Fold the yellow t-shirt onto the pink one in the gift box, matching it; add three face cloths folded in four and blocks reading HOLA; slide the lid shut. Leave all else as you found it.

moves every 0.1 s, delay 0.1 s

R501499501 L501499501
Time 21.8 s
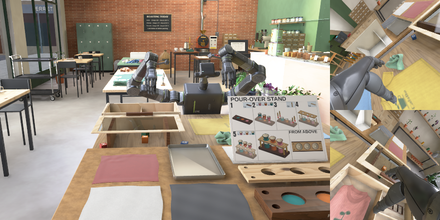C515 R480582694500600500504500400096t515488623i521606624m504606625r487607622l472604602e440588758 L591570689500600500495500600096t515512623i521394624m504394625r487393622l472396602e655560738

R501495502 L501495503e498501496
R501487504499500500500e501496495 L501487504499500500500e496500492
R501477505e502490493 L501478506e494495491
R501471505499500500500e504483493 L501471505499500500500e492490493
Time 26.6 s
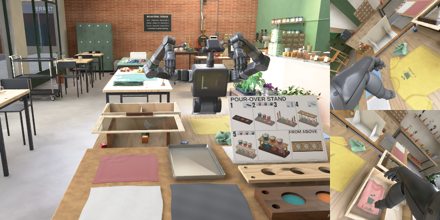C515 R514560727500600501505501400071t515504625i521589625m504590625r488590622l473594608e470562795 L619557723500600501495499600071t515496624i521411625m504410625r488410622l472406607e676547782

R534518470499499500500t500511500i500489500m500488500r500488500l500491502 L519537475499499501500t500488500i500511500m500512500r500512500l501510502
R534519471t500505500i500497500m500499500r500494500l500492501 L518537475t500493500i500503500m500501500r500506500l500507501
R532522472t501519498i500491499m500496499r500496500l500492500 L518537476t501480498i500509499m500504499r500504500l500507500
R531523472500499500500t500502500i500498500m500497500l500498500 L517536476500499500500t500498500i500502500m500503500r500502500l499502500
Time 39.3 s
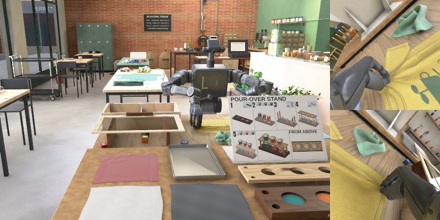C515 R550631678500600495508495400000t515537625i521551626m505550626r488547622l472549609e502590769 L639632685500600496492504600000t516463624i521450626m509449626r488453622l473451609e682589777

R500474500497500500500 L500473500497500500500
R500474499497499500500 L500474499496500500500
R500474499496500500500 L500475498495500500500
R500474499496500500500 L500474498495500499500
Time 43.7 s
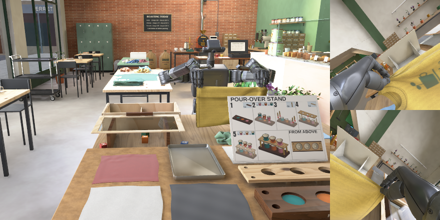C515 R551565667505581441507441420000t515538624i521551626m505551626r488547622l472549609e498570771 L640565674505580441493559580000t516463624i521450626m509449626r488453622l473451609e684568779

R500473498493500499500 L500473497493500499500
R500476498494500499500 L500476497494500499500
R500482498495500500500 L501481498495500500500
R500487499496500500500 L500486499496500500500
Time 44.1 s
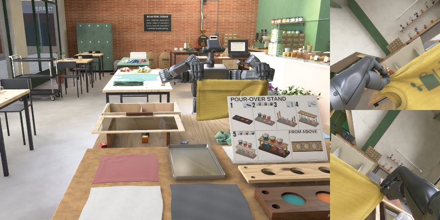C515 R551556665506575434506434425000t515538624i521551626m505551627r488547622l472549609e499568771 L640555672505575434494566575000t516463624i521450626m509449626r488453622l473451609e683566779

R499493500
R499496501
hold
hold
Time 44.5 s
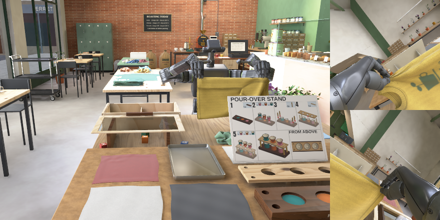C515 R550555665506574433506433426000t515538624i521551626m505551627r488547622l472549609e499567771 L639554671506574433494567574000t516463624i521450626m509449626r488453622l473451609e683566779

hold
hold
hold
hold
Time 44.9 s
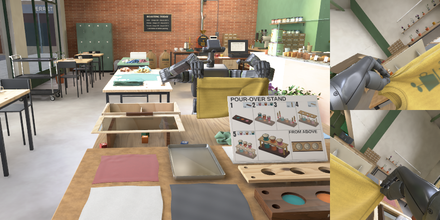C515 R550554665506574433506433426000t515538624i521551626m505551627r488547622l472549609e499567771 L640555671506574433494567574000t516463624i521450626m509449626r488453622l473451609e683566779

hold
hold
hold
hold
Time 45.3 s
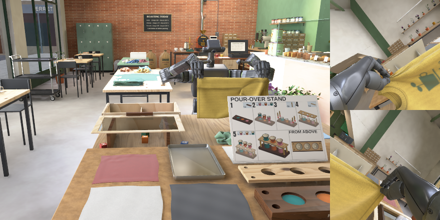C515 R550555665506574433506433426000t515538624i521551626m505551627r488547622l472549609e499567771 L640555671506574433494567574000t516463624i521450626m509449626r488453622l473451609e683566779

hold
hold
hold
hold
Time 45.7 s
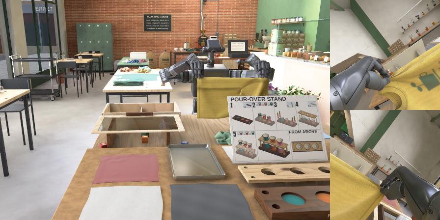C515 R550555665506574433506433426000t515538624i521551626m505551627r488547622l472549609e499567771 L640555671506574433494567574000t516463624i521450626m509449626r488453622l473451609e683566779

hold
hold
hold
hold
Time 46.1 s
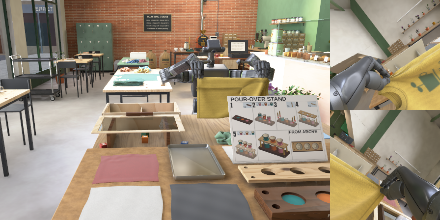C515 R550555665506574433506433426000t515538624i521551626m505551627r488547622l472549609e499567771 L640555671506574433494567574000t516463624i521450626m509449626r488453622l473451609e683566779

hold
hold
R501497495 L501497495
R502496488 L501495488
R502495482 L502495482
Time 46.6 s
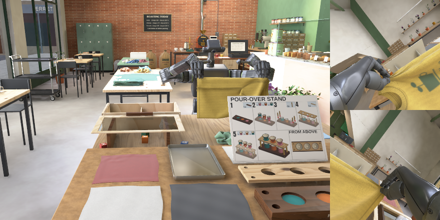C515 R551554663506574433506433426000t515538624i521551626m505551627r488547622l472549609e501567770 L640554670506574433494567574000t516463624i521450626m509449626r488453622l473451609e681565778

R502496481 L502496482500500500500
R501497486 L502497487
R501500495500501500500 L500499496500500500500
R499506506501501500500 L500505506501500500500
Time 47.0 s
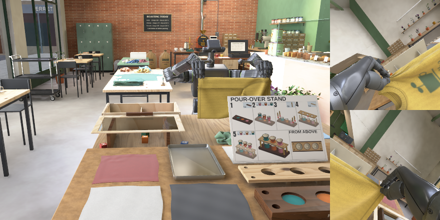C515 R551554656505574433506433426000t515538624i521551626m505551627r488547622l472549609e507565768 L640554663506575434494567574000t516463624i521450626m509449626r488453622l473451609e676564776

R499511514502500500500 L499511514502500500500e511504505
R497517519503500500500 L500517520503500500500
R498519522504500500500 L498520522504500500500
R499521523504500500500e483515505 L499522522504500500500
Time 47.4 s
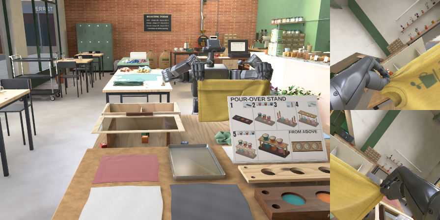C515 R551560662505577436506436423000t515538624i521551626m505551627r488547622l472549609e501568770 L640560670505577436494564577000t516463624i521450626m509449626r488453622l473451609e682567778

R499520522504500500500 L499519521504500501500
R499518520504500500500 L499518520504500501500
R499516519503500501500 L498516520504500500500
R498516519503500501500 L499516520503500500500
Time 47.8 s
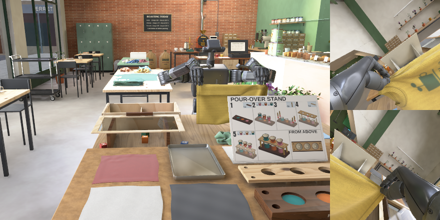C515 R550568670505580440506440420000t515538624i521551626m505551627r488547622l472549609e495573772 L639568678505580440493560580000t516463624i521450626m509449626r488453622l473451609e687570781

R498516519503500500500 L499516519503500500500
R499515519504500500500 L499516518503500500500
R499515519504500500500 L498515519504500500500e509503506
R499516519504500501500 L499516519504500500500
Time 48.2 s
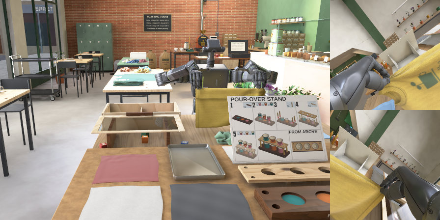C515 R550574677504582443506443418000t515538624i521551626m505551627r488547622l472549609e490575775 L639574684505582443493557582000t516462624i521450626m509449626r488453622l473451609e691573783

R499516519503500500500 L499515519503500501500
R499515519503499500500 L499516519503500500500
R499515519503500500500 L499515519503500500500
R499516519504500501500 L499515519504500500500
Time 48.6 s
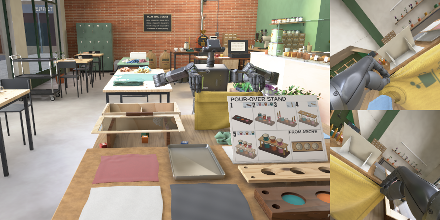C515 R549580684505584446507446416000t515538624i521551626m505551627r488547622l472549609e485578778 L638580691505584447493554584000t516462624i521450626m509449626r488453622l473451609e695575786

R499516519504500500500 L499516519504500501500
R499516519503500500500 L499516519503500500500
R499516519503500500500 L499515519503500500500
R499516519503500501500 L499516519503500500500
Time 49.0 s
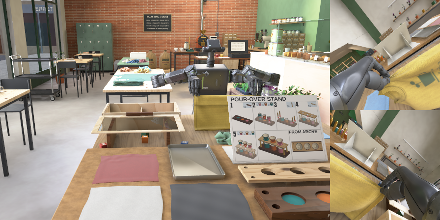C515 R549588692504587451507450413000t515538624i521551626m505551626r488547622l472549609e481581780 L638588699504587451493549587000t516462624i521450626m509449626r488453622l473451609e698578788

R498515518503500501500 L499516519503500500500e507503506
R499516518503500500500 L499516519503500500500
R499516518503500500500 L499516519503500500500
R499516518503500500500 L499516518503500501500
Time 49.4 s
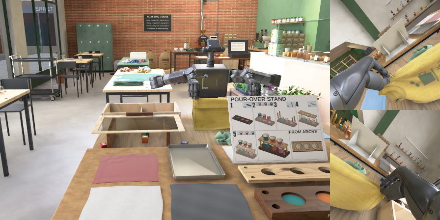C515 R548595699504589454507454412000t515538624i521551626m505551626r488547622l472549609e478583783 L637595707504589454493546588000t516462624i521450626m509449626r488453622l473451609e701580790

R499516519503500501500 L499516518504500500500
R498516519503500500500 L499516518
R499516518503500500500 L499516518503500500500
R499517518503500500500 L499517519503500500500
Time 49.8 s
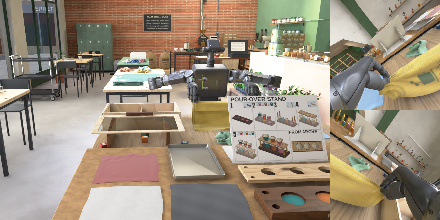C515 R548601705504590457507457410000t515538624i521551626m505551626r488547622l472549609e475585786 L637601713504590457493543590000t516462624i521450626m509449626r488453622l473451609e703582793

R499517518503500500500 L498516519503500501500
R499516518503500500500 L499517518503500500500
R499516518 L499517518502500500500e506504506
R499516518502499501500 L499517518502500500500
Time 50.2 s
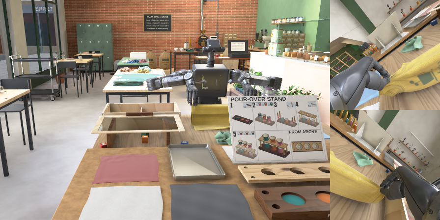C515 R547609713503592461507461408000t515538624i521551626m505551626r488547622l472549609e473587789 L636609720503592461492539592000t516462624i521450626m509449626r488453622l473451609e705585795

R498517518503500501500 L499516518503500500500
R498517518503500500500 L499516518503500500500
R499517518503500500500 L499517518503500500500
R499517518503500500500 L499517519
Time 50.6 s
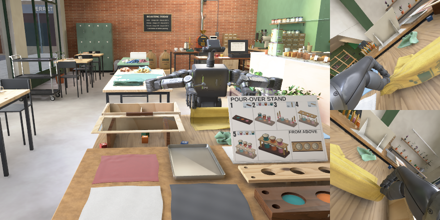C515 R546615719503593463507463407000t515538624i521551626m505551626r488547622l472549609e470590792 L635615727503593464492536593000t516462624i521450626m509449626r488453622l473451609e706587797

R499516518503500501500 L499517518503500500500
R499516518 L499516518503500500500
R499517519503500500500 L499516518503500500500
R498517518503500500500 L499516518503500501500
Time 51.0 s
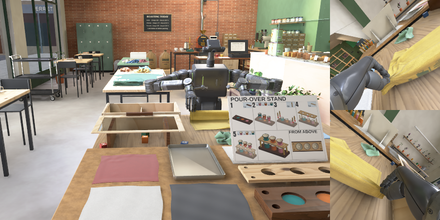C515 R546622726503594466508466406000t515538624i521551626m505551626r488547622l472549609e468592795 L635622734503594467492533594000t516462624i521450626m509449626r488453622l473451609e707590798

R499517518504500500500 L499517518503500501500
R499516518503500500500 L499517518504500500500e502504503
R499516518504500501500 L499516518504500500500e502503503
R499514517504500501500 L499514517503500500500e501503503
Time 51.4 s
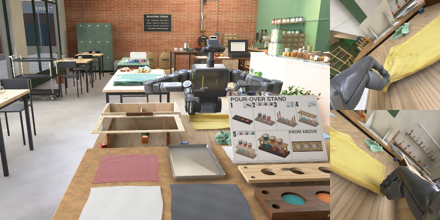C515 R545629733503596471508471405000t515538624i521551626m505551626r488547622l472549609e467594797 L635629740502596472492528596000t516462624i521450626m509449626r488453622l473451609e708592800

R499513515504500500500 L499513515503500500500
R499509511503500500500 L499510512503500500500
R500506508 L499506508
R500503505 L500503504501500500500
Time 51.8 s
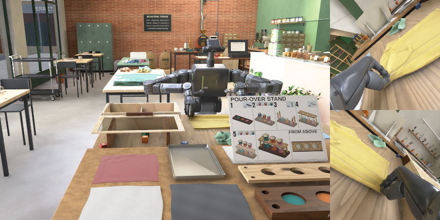C515 R545634739502597476508475403000t515538624i521551626m505551626r488547622l472549609e466595799 L634634746502597476492524597000t516462624i521450626m509448626r488453622l473451609e708594801

L500500502m496514492
hold
Lt506460477
L500499501
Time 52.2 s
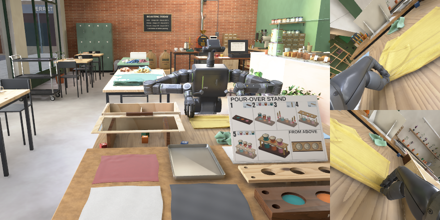C515 R545635739502597476508476403000t515538624i521551626m505551626r488547622l472549609e466595799 L634634746502597476492524597000t514460623i521449626m507447627r488453622l473451609e708594801

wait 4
Rt505538479i497477489m500489493r500502500l499501500 Lt506466481i497523489m498513492r500498500l499498500
Rt502518492i499495497m499501497r499510501l499506500 Lt503484493i499504498m497503496r499489501l498489501
Rt500495499i500511499m499516500r500516500l499517501 Lt501507500i500489500m497489498r500485500l498481501
Rt500485501i499517500m500514500r500517500l501517500 Lt501516501i499484500m497487499r500483500l501481500
Rt501481501i500518499m500517500r501510499l501515500 Lt501520502i499481500m498485499r501490499l501489499
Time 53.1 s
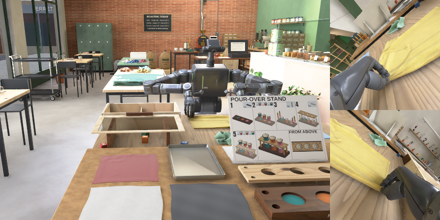C515 R545635739502597476508476403003t515539623i521557626m504559626r487558622l471560610e466595799 L634634746502597476492524597002t515460622i521444626m505442625r487442622l471438610e708594801

Rt500487501i500512500m500508499r500509499l501509499 Lt500514501i500488499m499491500r500491499l501493499
Rt500496500i500503500 Lt500505500i500496499m500496500
Ri500499500r500504500 Li500501499r500496500
Rt500501500m500499500 Lt500499500m500501500
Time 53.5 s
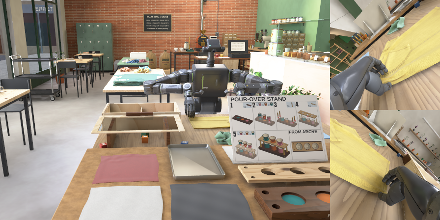C515 R545635739502597476508476403031t515524624i521570625m504570625r487570621l472572609e466595799 L634634746502597476492524597032t515477624i521430625m504430625r488431621l472428609e708594801

hold
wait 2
R500490502502500500500t500495500i500505500m500505500r500505500l500505500 L500491502502500501500t500505500i500495500m500495500r500495500l500495500
R500481502504500500500 L500482502504500501500
R500470502505500500500 L500471501505500501500
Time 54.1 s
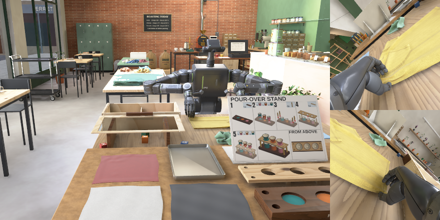C515 R545632739502598478508478403037t515521624i521573625m504573625r488574622l472575609e466593798 L634631747501598478492522597037t515479624i521427625m504427625r488427622l472424609e708593801

R501465501507500501500 L500466500506500500500
R501460496507500501500 L500461495507500500500
R501458490508500501500 L501459490507500500500e495475490
R501458484507500500500 L501459484507500501500
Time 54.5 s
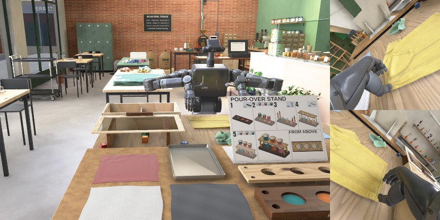C515 R545620739501599486508486401040t515519624i521574625m504574625r488575622l472577609e468587794 L634620746501599486492514599040t515481624i521425625m504426625r488425621l472423609e707585798

R502459478507499500500 L502459478507500501500
R502460471506499500500 L503461470506500501500
R502463466505500501500e520480479 L504464465505500500500
R502468464504500501500 L504468463504500500500
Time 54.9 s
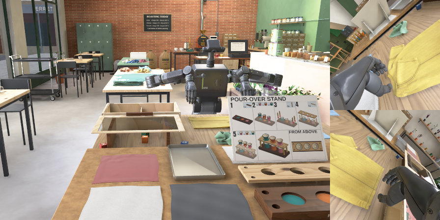C515 R546604729501600496508496400040t515519624i521574625m504574625r488575622l472577609e475579786 L635605736500600495492505600040t515481624i521425625m504426625r488425621l472423609e703577793

R503473465503500500500 L504472464503500500500
R502481472502500500500 L504480471502500500500
R502486479 L503486478501500500500
R501492489 L502492489
